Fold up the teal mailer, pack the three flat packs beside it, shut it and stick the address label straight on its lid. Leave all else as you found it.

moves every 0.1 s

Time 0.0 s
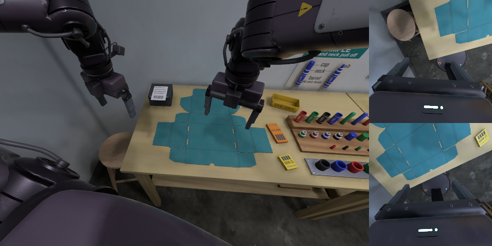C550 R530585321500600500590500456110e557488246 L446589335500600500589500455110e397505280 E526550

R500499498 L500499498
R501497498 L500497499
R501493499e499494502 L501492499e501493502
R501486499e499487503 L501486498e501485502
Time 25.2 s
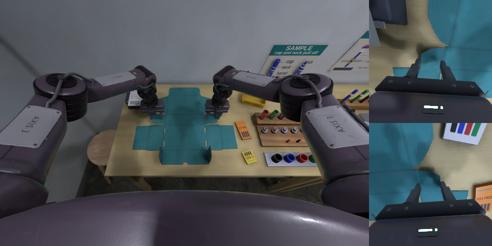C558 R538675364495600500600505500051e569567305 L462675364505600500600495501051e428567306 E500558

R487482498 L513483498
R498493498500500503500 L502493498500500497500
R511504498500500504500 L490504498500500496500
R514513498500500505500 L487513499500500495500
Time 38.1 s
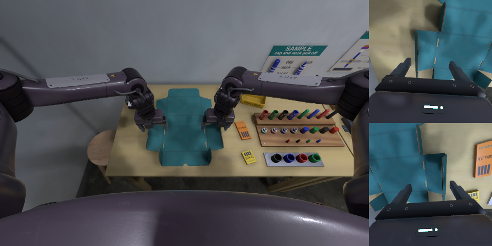C558 R536657337493600500600507502100e595557297 L464657336507600501600493501100e403558298 E500558

R499477499500494500500 L495480497500505500500
R489482499500489500500e492490506 L500484496500511501500
R484489499501484500500e486490510 L502489493500516501500e504490504
R481495499501481500500 L503493490500518501500
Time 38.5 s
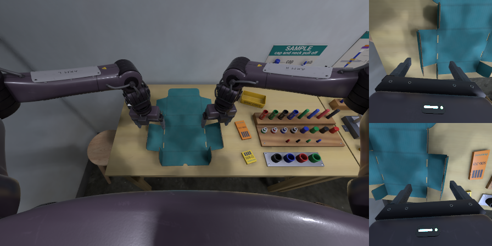C558 R533649337493600500598507518100e594552298 L463650335506600500599494486100e401553297 E500558

R480498498501481500500 L503496489501518501500
R480499498502481500500 L504499488501518501500
R480499498502481500500 L504500487501518501500
R480499498501481500500 L504500488500518501500
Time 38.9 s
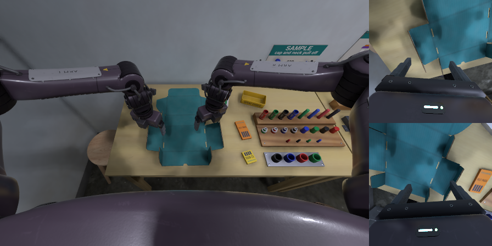C558 R524649337493600500588506546100e587551302 L465649330505600500591495459100e401552297 E500558

R480500499501482500500 L504500488500518500500
R480500499502482500500 L504500488501518500500
R480500498502481500500 L504500488501517501500e505495504
R480500498501481500500 L505500488500517501500
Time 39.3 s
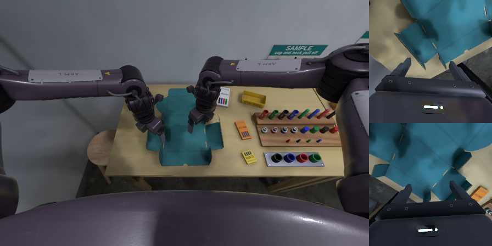C558 R515649337493600500572505570100e580550305 L466649325504600499577497436100e402550298 E500558

R481501498501481500500 L505500488500518501500
R482504499502481500500e479497506 L504500488501518501500
R484508499502482500500 L504500488501518501500
R487513499501482500500 L505500488501518500500
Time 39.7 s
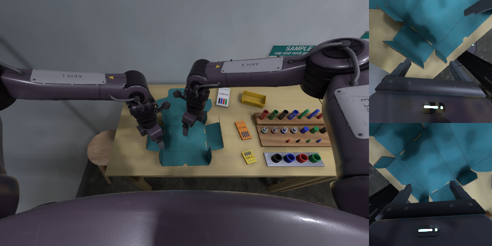C558 R507652337494600500549503587100e571550307 L468650320502600499556498417100e404549299 E500558

R491517498501481501500 L505500488500518500500
R494518499502481501500 L504500488500518501500
R497518499502482500500 L504500488501518501500
R498519498501482500500 L505500488501518501500
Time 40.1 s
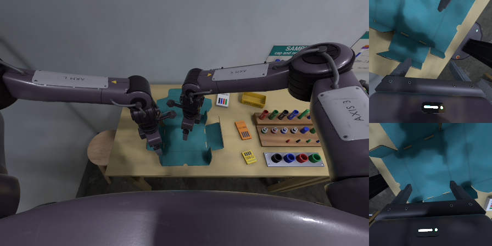C558 R503660337493600500522502598100e566553308 L470650315501600500531499405100e405549299 E500558

R498519498501482500500 L505500488501518501500
R497519499501485500500 L504500488500517501500e507495504
R498519499501490500500 L504500489500516501500
R499511499 L503500493501510500500
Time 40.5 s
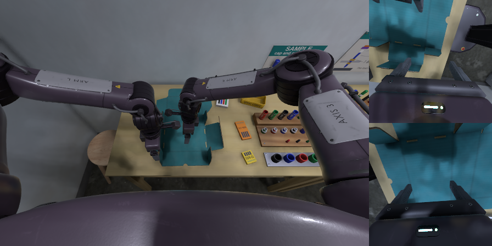C558 R502669337494600499499501600100e561557309 L471651311500600500505500400100e407547301 E500558

L502500497500503500500
hold
L501499499500500500500
R501501499 L500502498
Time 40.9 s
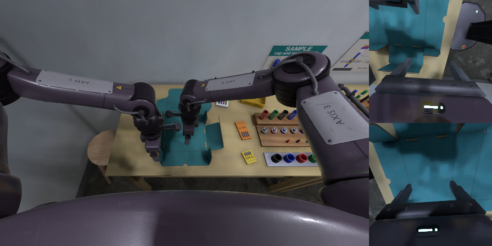C558 R502670337494600499499500600100e561557309 L472651310500600500502500400100e407547301 E500558

R501511499 L500514499
R501522499501499501500e491514500 L500529499
R501526499e490516499 L501540500
R501523499e491516498 L501543500
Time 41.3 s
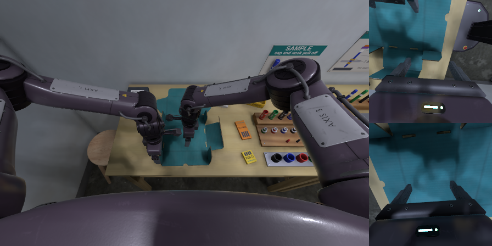C558 R502677337493600500498500600100e559562308 L472662310500600500502500400100e410554302 E500558

R500517499 L500537499
R501511498 L500528498
R501509498 L501515499
R501512498 L500505501
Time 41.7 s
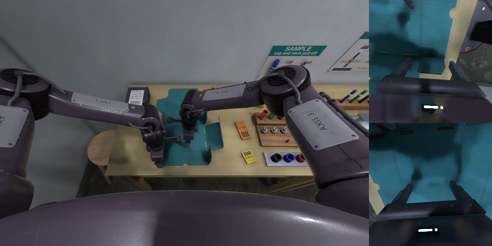C558 R502682338493600500498500600100e557565308 L472675311500600500502500400100e413562303 E500558

L500501507
L500501511
L501498512
R501512496501499501500 L501493510
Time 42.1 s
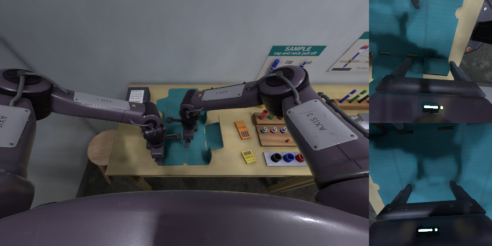C558 R502682338493600500498500600100e557565309 L472675314500600500502500400101e413562304 E500558

R501512495501498501500 L500488511
R501512495500497500500 L500485514e500488502
R501512494 L500485517
L500485521
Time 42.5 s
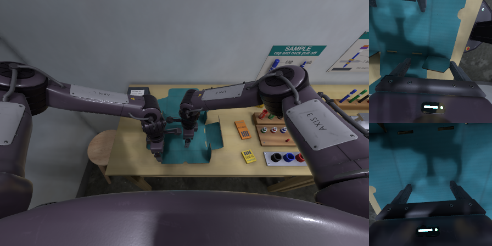C558 R502681339493600500497500600100e556565309 L472670318500600498501498400102e413558305 E500558

R501512494500497501500 L500487524
L500489525503500500483
L499492523
L499495520503499500473
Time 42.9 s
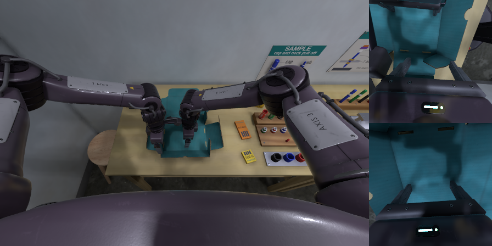C558 R502681338493600500497500600100e557565309 L472664325500600498501498400101e414555305 E500558

R501512495 L499498518
R501512496500499500500 L499501518
R501512497 L499505520
R501512498501500501500 L500506519
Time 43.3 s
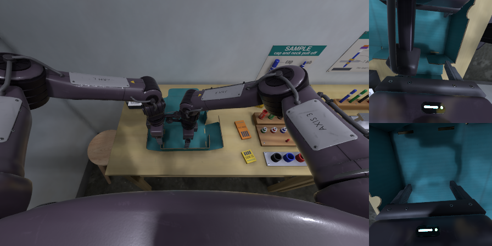C558 R502681338494600500497500600100e556565309 L472664333500600499502499400075e416555306 E500558

R501512498501501501500 L500506514
L500506509
R501512499
L499504505
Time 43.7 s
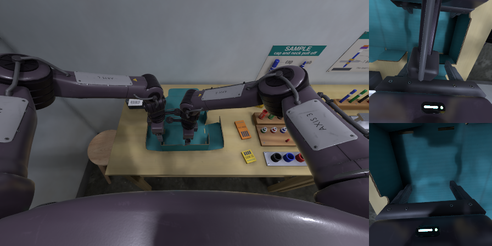C558 R502681339493600500497500600100e556565309 L472665336500600498501498400076e418555307 E500558

hold
hold
hold
R501498498501501501510
